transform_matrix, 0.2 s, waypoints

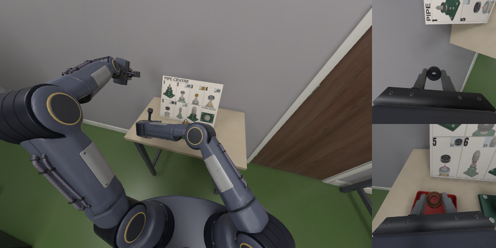R 586 278 71, 76 4 -64, 5 -100 0, 41. L 663 397 364, 83 15 -53, -55 19 -81, 34. Base. Head 7 48. Camera 51 12 691, 66 8 -75, 12 -99 0
right matrix: 0.643 0.051 0.764 0.586 0.033 -0.999 0.039 0.278 0.765 0.000 -0.644 0.071; gripper: 0.041
left matrix: 0.020 -0.555 0.832 0.663 -0.970 0.190 0.150 0.397 -0.242 -0.810 -0.534 0.364; gripper: 0.034
base: 0.000 0.000 0.000
head: 0.122 0.842

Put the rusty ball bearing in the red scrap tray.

right matrix: 0.643 0.051 0.764 0.586 0.033 -0.999 0.040 0.278 0.765 -0.001 -0.644 0.065; gripper: 0.001
left matrix: 0.020 -0.554 0.832 0.663 -0.970 0.191 0.151 0.398 -0.242 -0.810 -0.534 0.364; gripper: 0.023
base: 0.000 0.000 0.001
